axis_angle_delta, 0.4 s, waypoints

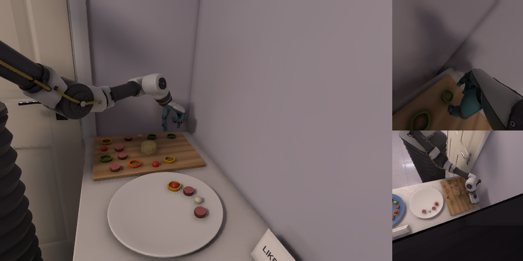R 674 -201 68, -1 0 -100, 95 -31 -1, 34, tips 15 13 124, 15 81 125, 7 43 74, -10 40 66, -21 39 59. Base. Camera -52 -700 432, 82 43 -39, 50 -86 11

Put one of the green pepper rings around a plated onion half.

position: 0.2 0.2 -0.6; rotation: 0.10 -0.99 -0.01 0.3; gripper: 3.5; thumb: 0.0 0.0 0.0; index: 0.0 0.0 0.0; middle: 0.0 0.0 0.0; ring: 0.0 0.0 0.0; little: 0.0 0.0 -0.1
base: 0.0 0.0 0.0
